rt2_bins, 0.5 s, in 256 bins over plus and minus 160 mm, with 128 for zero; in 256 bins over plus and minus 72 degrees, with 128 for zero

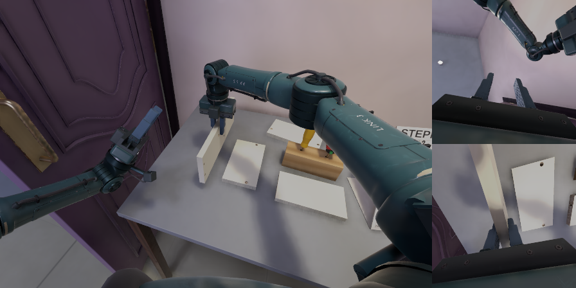R 629 -249 137, -1 -2 -100, -65 -76 2, 18. L 535 -47 315, 13 -73 67, 87 -24 -42, 45. Base. Head -22 42. Camera 107 -32 580, 69 -28 -67, -37 -93 0

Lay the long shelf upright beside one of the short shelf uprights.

0 128 128 101 128 128 128 255 128 128 128 128 128 128 151 128 128 128 128 128
